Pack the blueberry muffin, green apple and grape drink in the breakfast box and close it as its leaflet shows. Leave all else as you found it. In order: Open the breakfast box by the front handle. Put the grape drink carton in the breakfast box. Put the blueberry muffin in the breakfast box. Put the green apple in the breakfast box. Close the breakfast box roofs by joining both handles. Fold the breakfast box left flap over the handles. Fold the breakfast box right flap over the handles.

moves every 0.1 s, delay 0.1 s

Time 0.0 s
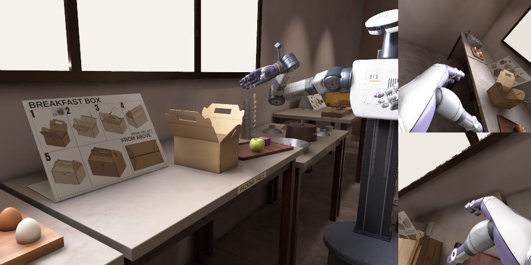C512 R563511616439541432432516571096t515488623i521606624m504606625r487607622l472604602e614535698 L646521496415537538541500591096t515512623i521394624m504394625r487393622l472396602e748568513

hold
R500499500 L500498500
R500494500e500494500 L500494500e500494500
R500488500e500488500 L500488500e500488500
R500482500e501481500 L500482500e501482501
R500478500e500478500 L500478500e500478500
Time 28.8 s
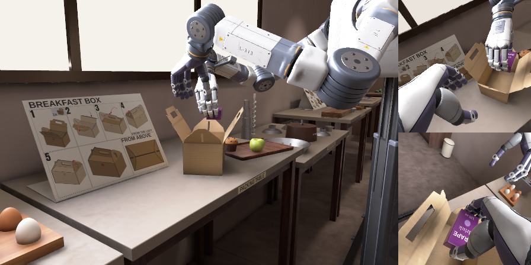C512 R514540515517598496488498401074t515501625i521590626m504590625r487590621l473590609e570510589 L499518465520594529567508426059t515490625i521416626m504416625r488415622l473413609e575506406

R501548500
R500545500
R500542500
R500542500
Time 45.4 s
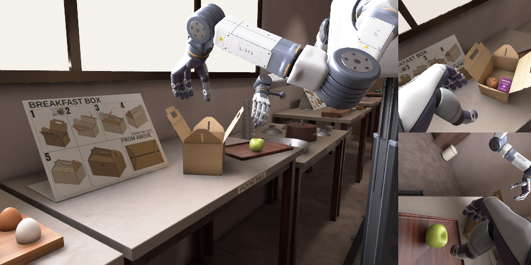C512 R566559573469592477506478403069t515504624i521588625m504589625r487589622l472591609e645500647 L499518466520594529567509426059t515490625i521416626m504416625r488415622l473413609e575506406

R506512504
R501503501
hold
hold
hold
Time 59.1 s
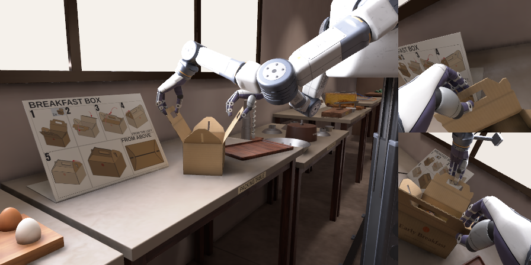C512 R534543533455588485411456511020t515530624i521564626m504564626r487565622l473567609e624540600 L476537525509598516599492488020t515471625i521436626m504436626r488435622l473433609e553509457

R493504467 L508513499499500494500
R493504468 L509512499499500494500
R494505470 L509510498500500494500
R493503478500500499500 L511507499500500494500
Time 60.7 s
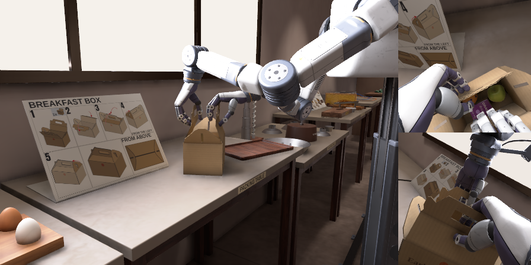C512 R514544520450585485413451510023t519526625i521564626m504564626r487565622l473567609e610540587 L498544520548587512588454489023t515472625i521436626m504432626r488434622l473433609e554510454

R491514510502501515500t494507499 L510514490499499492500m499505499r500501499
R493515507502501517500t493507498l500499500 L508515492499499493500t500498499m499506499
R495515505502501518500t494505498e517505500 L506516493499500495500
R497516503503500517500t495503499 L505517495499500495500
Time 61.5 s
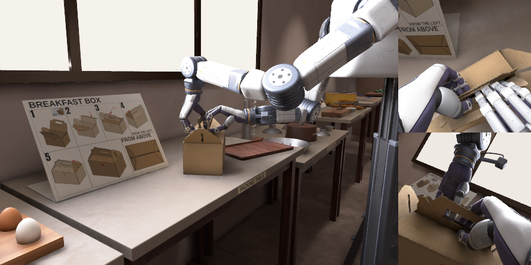C512 R509553524423563489437423508012t513536623i521564626m504561624r488561620l472566609e620543587 L503553516558581510582443490011t516464623i521437625m504439624r488437621l473433609e556513453

R497491501498500491500t499492502i500501500r500506502 L502493499501499507500t498509502m500496501
R498486501498500485500t499492502m500501501r499507502 L501488499501500512500t498511503m500496501r499497501
R500488501498500481500t499492501m500499499r499507502 L500489499502500513500t498511503
R501490500498499481500t500493501 L499491500502500513500t498511502
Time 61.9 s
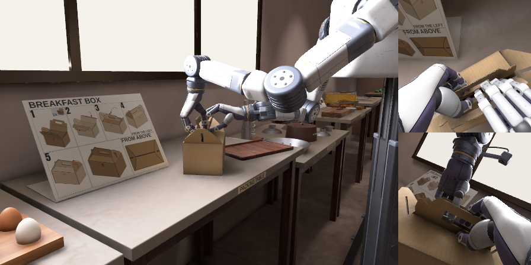C512 R509550524432572488427432510019t513531624i521564626m504566626r488565621l472566609e616542588 L503550516549587511587452489017t516468624i521436625m504435625r487435622l473433609e558515449

R501492500498499482500t501494501m500498499 L498491500502500512500t497509501m501500500r501500500
R502488500499499486500m500497500 L498488500501500510500m500501500r501501499
R503482500499500491500t501498500r500500501 L497483500t497504500m500501500
R504478500499500495500t501500500r500498500 L496479499500500503500t498501500
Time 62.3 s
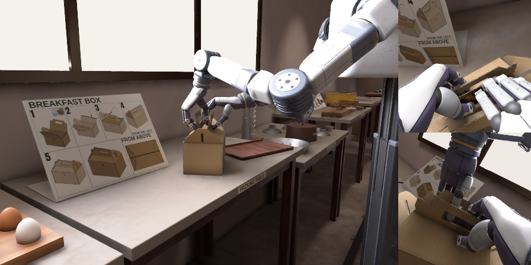C512 R510546524449585486414450510024t514525625i521565626m504565625r487569622l472566609e610540588 L502546516536593513593466489026t514477625i521436625m504435625r488435622l473433609e559515445

R504476501500500497500t501503500r500497499e489495502 L495476499t501495499
R504476502500500498500t501504500r500497499 L495476499500500501500t502494499
R504476502500500498500e487494504 L495476500500500501500
R504477501499500498500e482491508 L495477500t501497500
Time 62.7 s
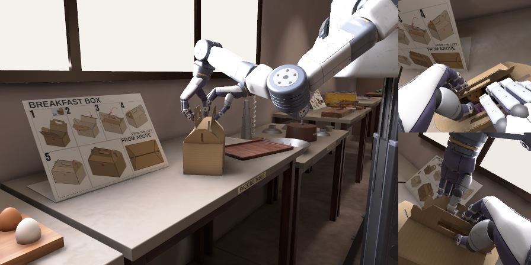C512 R512537524452587485412454511022t515528625i521565626m504564626r487566622l472566609e606539588 L500536515534593513594468489022t514473625i521436625m504436625r488435622l473433609e556512446

R504476501500500498500e480489509 L496477500500500501500
R503482501500500498500 L496481499
R502491500
L500497500
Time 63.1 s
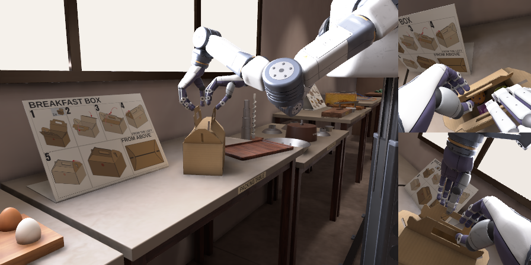C512 R514529525455588485411456511021t515529625i521565626m504564626r487565622l472566609e600536590 L498528515533594513594469489020t515471625i521436625m504436625r488435622l473433609e554508446

hold
hold
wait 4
R499500501
hold
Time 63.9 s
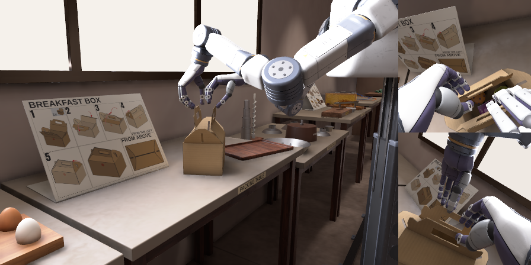C512 R514529525455588485411456511021t515529625i521565626m504564626r487565622l472566609e600536590 L498528515533594513594469489020t515471625i521436625m504436625r488435622l473433609e554508447

hold
hold
R497495498499500495500t500496500i500505500m500505500r500505500l500505500 L499496487502504504500
R493490496499500489500t500484500i500517500m500517500r500515500l500515500e474487495 L499491473504509507500
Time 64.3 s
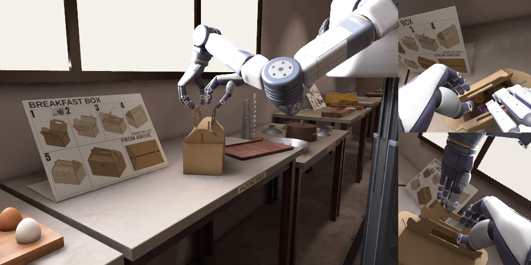C512 R514529525455588485411457511021t515529625i521565626m504564626r487565622l472567609e600535590 L498528515533594513594469488020t515471625i521436625m504436625r488435622l473433609e554509445

R490486494498500485500t500472500i500527500m500524500r501523501l499524500e461478496 L498487460505512510500
R489487493498500483500t500472500i500527500m500527500r500526500l499523498e458473497 L498486456506514511500
R488491493498500482500t500481499m500519499l501514497e462473495 L498486456506515511500
R487497494498500482500r500510499l501508497e466473495 L499487458506515511500
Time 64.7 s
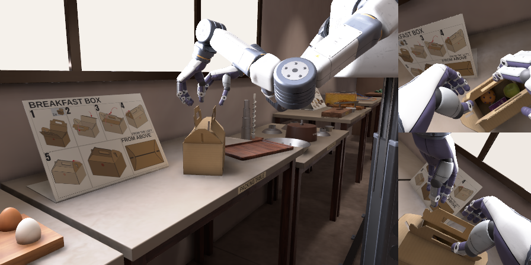C512 R510524523474595482404476512078t515500625i521594626m504592626r487592622l471592608e584526588 L497523500522596515594484470020t515470625i521436625m504436625r488435622l473433609e561509428

R487505494498500483500e473477496 L500491461506515511500
R488512494498500485500e483485494 L500497465506515511500
R492516495499500490500e493494494 L501505471506514511500
R496519498 L502512475507514511500
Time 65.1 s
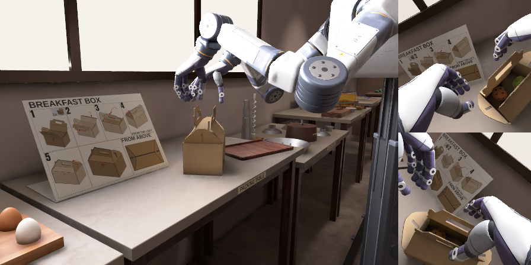C512 R506527520496598480401498512087t515496624i521597626m503598625r488598622l472598606e577519586 L497520485510597520587501451020t515471625i521436625m504436625r488435622l473433609e570510414

R499518499 L504518481506515511500
R500517501 L503519484506514511500
R500511501 L502514491504509507500
hold
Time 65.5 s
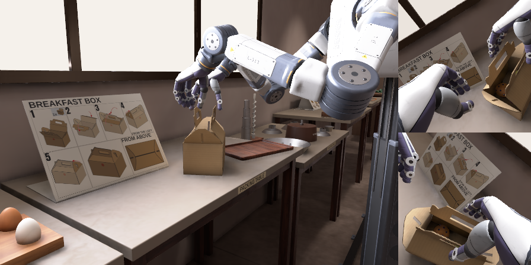C512 R506534520498598480401500512087t515496624i521597626m503598625r488598622l472598606e579522586 L497527478500596527575518436020t515471625i521436625m504436625r488435622l473433609e580513408

R500500500 L500501500
hold
hold
hold
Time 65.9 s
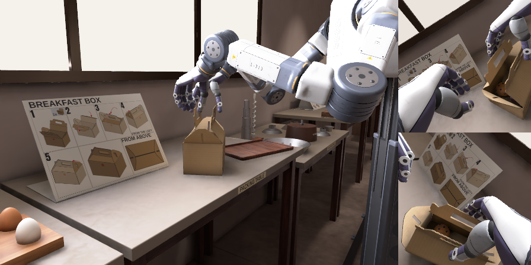C512 R506534520497598480401500512087t515496624i521597626m503598625r488598622l472598606e579522586 L497528478500596528574519435020t515471625i521436625m504436625r488435622l473433609e580513408

Rt500506500i500496500m501494500r500494500l500497501 L501509494502506504500
R499501501t500512500i500489500m501488500r500488500l500492503 L503519489504511509500
Rt500511500m500488500r500488500 L504525484506514511500
R499502500t500511499i500490499m500488500r500488500l500486502 L504524485506514511500
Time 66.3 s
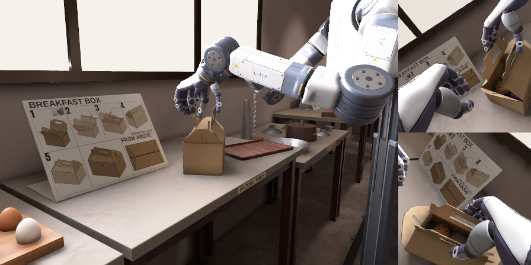C512 R506534520498598480401500512067t515506625i521588626m504588625r488587622l472592608e579522586 L498533475494594532563528428020t515470625i521436625m504436625r488435622l473433609e585515406

Rt500511500i500490500m500488500r500488500l500484501 L503525487506515512500
R499503500t500511500i500489500m500488500r500488500l500487500 L503526492506515512500
R500503500t500511500i500488500m500488500r500488500l500488500 L503530502506515512500
R500504500t500510500i500488500m500488500r500488500l500488500 L503532512506514511500
